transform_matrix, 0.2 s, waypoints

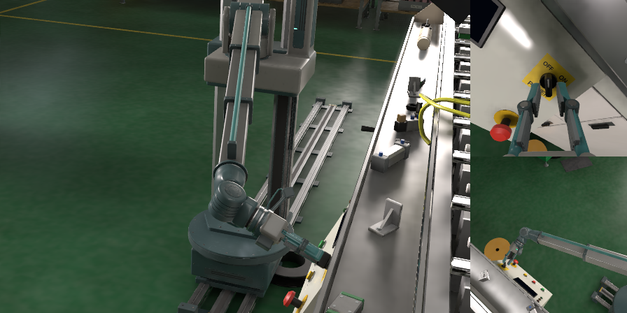R 1015 446 807, 0 92 -40, 70 28 65, 24. Camera 2285 618 1583, -88 -25 -40, -30 95 4
matrix: -0.710 0.704 0.004 1.015 0.286 0.282 0.916 0.446 0.644 0.651 -0.402 0.807; gripper: 0.024

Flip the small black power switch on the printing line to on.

matrix: -0.710 0.704 0.007 1.015 0.287 0.281 0.916 0.461 0.643 0.652 -0.402 0.801
